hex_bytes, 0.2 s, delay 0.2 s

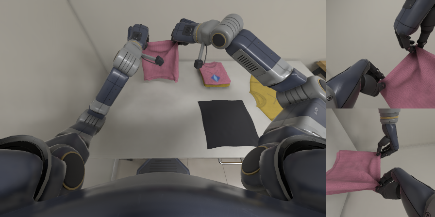R 75 288 527, 0 67 74, -94 -26 24, 0, tips 19 45 124, 20 62 126, 5 56 127, -12 50 122, -28 52 109. L -82 288 527, 0 67 74, -17 73 -66, 0, tips 14 -35 124, 22 -50 126, 2 -50 126, -13 -47 122, -28 -49 109. Base. Head 0 60. Camera 1409, 0 87 50, 100 0 0

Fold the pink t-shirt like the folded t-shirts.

80981C7FE800800800FFF8008008008008008008008008008008008008008008007E5806801800800800FFF8008008008008008008008008008008008008008008008007A4800800800
